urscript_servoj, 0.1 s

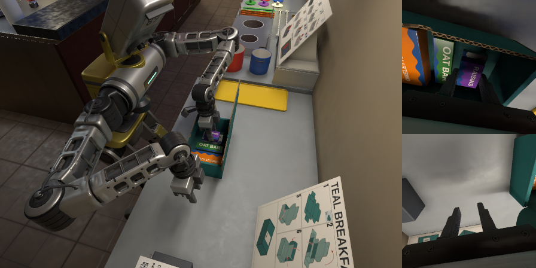R joints 97 82 -85 126 90 -91 43, 369 -327 125, 21 1 -98, -2 100 0, 36. L joints 99 13 -103 116 81 -79 106, 349 -7 40, 21 1 -98, -3 100 0, 43. Torso joints 316. Base. Camera 476 -637 753, -18 64 -74, 96 27 0
servoj([1.6991, 1.4281, -1.4791, 2.1987, 1.5717, -1.5830, 0.7479]) # right
rq_move(173) # right
servoj([1.7327, 0.2245, -1.8024, 2.0223, 1.4214, -1.3825, 1.8451]) # left
rq_move(156) # left
set_torso([0.316])
set_base([0.000, 0.000, 0.0000])

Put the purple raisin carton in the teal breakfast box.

servoj([1.7345, 0.2249, -1.8005, 2.0227, 1.4240, -1.3839, 1.8445]) # left
rq_move(128) # left
